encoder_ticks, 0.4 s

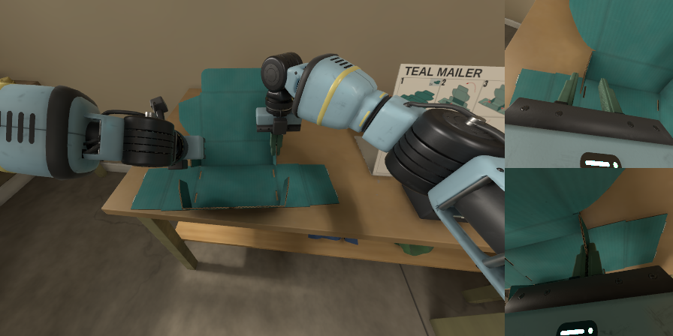R joints 121 6 -82 52 88 -100 44, 626 -66 71, -13 -1 -99, 2 -100 1, 2. L joints 142 38 -116 119 49 -68 95, 590 163 100, 69 2 -72, 3 -100 0, 37. Torso joints 299. Base. Head 0 48. Camera 225 1 438, 67 0 -74, 0 -100 0
3422,2121,1115,2636,3048,911,2549,2,3665,2482,734,3402,2609,1270,3134,37,299,0,0,2048,2049,2593

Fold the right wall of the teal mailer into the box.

3409,2259,1091,2997,2906,1030,2763,0,3703,2521,760,3488,2765,1224,3102,50,298,0,0,2048,2048,2593
